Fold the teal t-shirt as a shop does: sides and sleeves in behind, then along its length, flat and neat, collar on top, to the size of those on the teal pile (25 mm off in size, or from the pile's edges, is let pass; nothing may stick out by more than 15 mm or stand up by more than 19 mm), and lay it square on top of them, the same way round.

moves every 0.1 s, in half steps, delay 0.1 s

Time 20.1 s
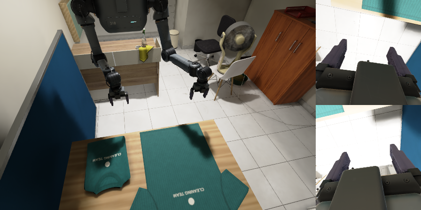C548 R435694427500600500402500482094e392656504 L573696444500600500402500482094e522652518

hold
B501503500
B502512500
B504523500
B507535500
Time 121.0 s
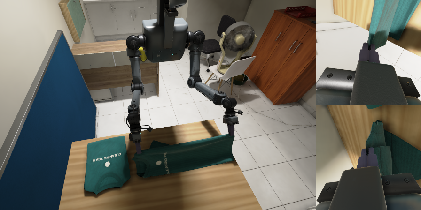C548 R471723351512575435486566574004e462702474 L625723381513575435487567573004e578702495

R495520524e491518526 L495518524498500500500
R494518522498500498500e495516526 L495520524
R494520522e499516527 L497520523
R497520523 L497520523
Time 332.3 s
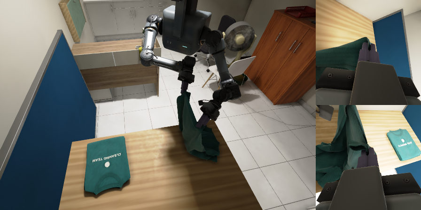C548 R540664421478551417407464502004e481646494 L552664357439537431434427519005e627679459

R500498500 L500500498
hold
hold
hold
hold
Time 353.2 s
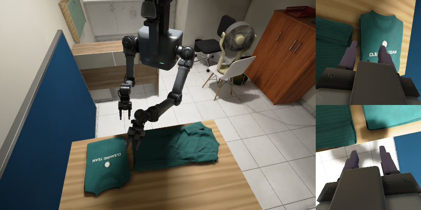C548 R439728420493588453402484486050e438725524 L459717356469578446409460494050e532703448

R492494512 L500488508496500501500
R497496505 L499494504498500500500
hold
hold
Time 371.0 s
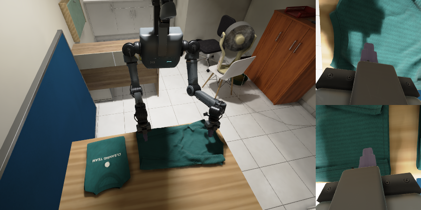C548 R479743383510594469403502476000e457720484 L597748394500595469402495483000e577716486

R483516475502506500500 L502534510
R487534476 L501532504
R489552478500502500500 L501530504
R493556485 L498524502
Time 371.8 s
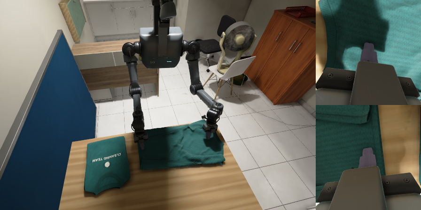C548 R473759375508595470402503482000e456718480 L597761396500595469402495483000e585719494

R500514500 L500506500
hold
R500504500
R498504500
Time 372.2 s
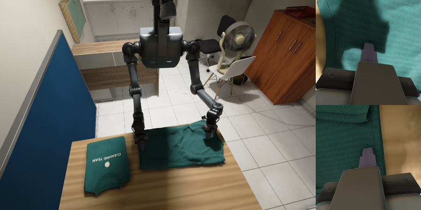C548 R473762375508595470402503482000e456718481 L597762396500595469402495483000e586719495

R496504499
R491504498
R487504497
R485504497
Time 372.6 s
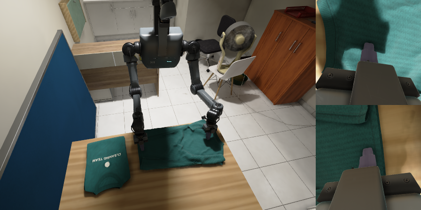C548 R472762374508595470402503482000e456718481 L597762396500595469402495483000e586719495

R485504497
R483504497
R483504495
R483504495
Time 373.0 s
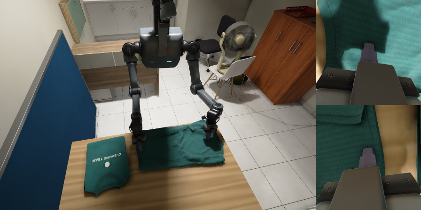C548 R469762373508595470402503482000e455718480 L597762396500595469402495483000e586719494

R483504495
R483504495
R483504495
R483504495
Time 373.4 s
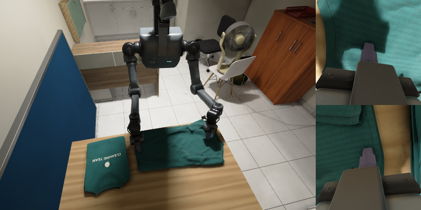C548 R466762372509595470402503482000e454717479 L597762396500595469402495483000e586719494

R485504497
R489504498
R492504500
hold
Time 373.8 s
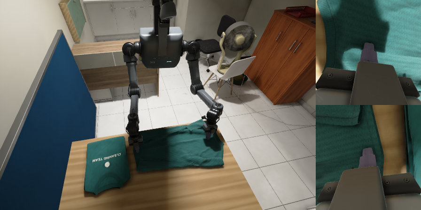C548 R464762371509595470402503482000e454717478 L597762396500595469402495483000e586719494

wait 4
R500504502
R503504504
R507502503
R509502504
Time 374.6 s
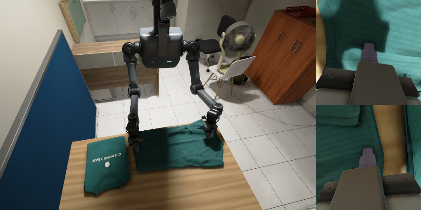C548 R464762371508595470402503482000e454717478 L597762396500595469402495483000e586719494

R505500503500498502500 L500502502500498502500
R500498502500494502500 L500500502502494502500
R500492500502492502500 L498496500502492502500
R500488500503490504500 L498490500503490504500
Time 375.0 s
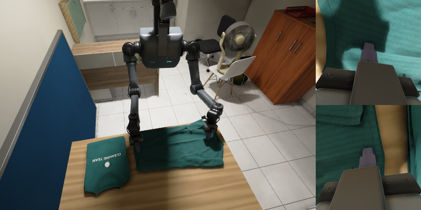C548 R465762372508595470402502480000e454717478 L598761396500595470402494481000e585719494

R502484500501486506500 L500484500503486504500
R502480500501484506500 L502480500503482504500
R502476500503480505500 L500478500505480505500
R502476500504478507500 L500476500506478507500
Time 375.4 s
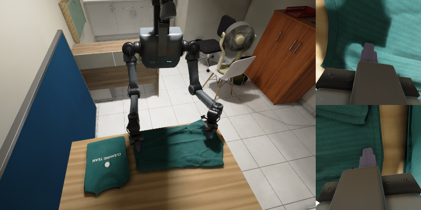C548 R466758372507596473405499470000e453716476 L597758396501596472405492470000e581719492

R504480501504476507500 L500478498506476507500
R504484501504474507510 L500482500506474507510
R506486501504470507507 L500482502505470505508
R506488501506466507510 L500482500505466505511
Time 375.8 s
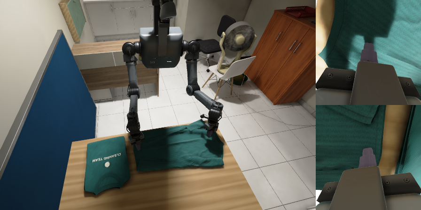C548 R466753372507597476412495453000e453714474 L597754396500597476412489453000e576718488

R506488501505466505500 L498484498505466505500
R508488500505466505503 L498486500507466503517
R510490500505466505500 L498486500507466503500
R512490500503466505514 L500486500505466503507
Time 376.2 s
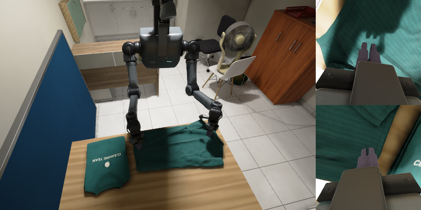C548 R468751372508598482428493431004e454711470 L597750396503598481428489431015e574717487

R512490500503466505500 L500486500505466505500
R515490501505466505504 L498486500505468505505
R516492501506466507500 L496486501505468505500
R516492499504468507504 L496488501507466503505
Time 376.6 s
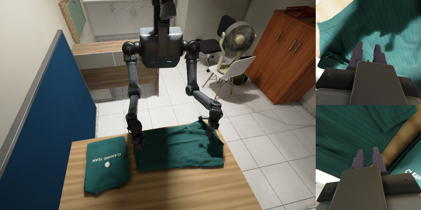C548 R471749372508599487449493414022e456707467 L597747397504599486449490415027e574716485

R516492501505468505500 L496490501507466503500
R518494500505466505504 L496490501505466505506
R520494498505466505500 L496490501505466505500
R520494498505466505504 L496490501505466503505
